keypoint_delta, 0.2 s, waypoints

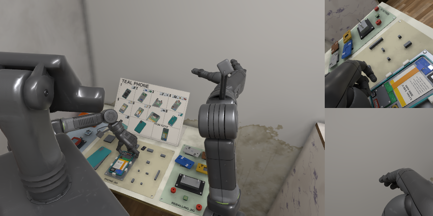R 157 223 565, -32 0 95, 94 -10 32, 96, tips 15 -12 123, 21 106 124, 4 106 125, -13 107 122, -28 104 102. L -132 787 779, -1 100 0, -93 -1 37, 43, tips 14 -7 115, 15 -85 115, 6 -44 71, -10 -41 61, -22 -40 55. Base. Camera 814, 3 54 84, 100 -5 0

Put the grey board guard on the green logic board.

R500500501t500500500i500500500r500500500 L498490501479495510486505507t500500500i500501501m500501503r500500501l500500502 B500500500
